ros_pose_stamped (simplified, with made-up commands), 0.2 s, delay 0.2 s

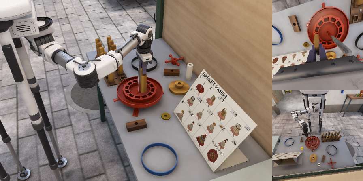R 700 -158 996, 0 0 -100, 0 100 0, 11. Base. Camera 292 -1204 1798, 25 72 -64, 94 -34 -1
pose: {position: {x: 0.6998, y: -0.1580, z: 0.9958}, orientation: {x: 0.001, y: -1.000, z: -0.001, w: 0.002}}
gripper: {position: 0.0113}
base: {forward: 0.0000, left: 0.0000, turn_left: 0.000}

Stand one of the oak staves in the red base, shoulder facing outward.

pose: {position: {x: 0.7030, y: -0.1590, z: 0.9693}, orientation: {x: 0.002, y: -1.000, z: 0.000, w: 0.001}}
gripper: {position: 0.0001}
